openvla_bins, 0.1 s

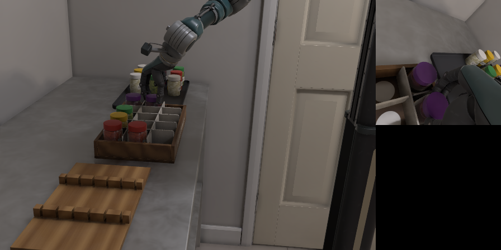R -108 -86 1243, -4 93 36, -65 -30 70, 39, tips 15 18 124, 24 72 125, 6 73 125, -10 43 56, -22 42 51. Base. Camera 446, 3 -93 -36

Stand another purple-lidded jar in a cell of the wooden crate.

128 128 128 128 128 128 66 128 125 129 128 130 128 128 129 128 128 128 128 128 128 128 128 128 128
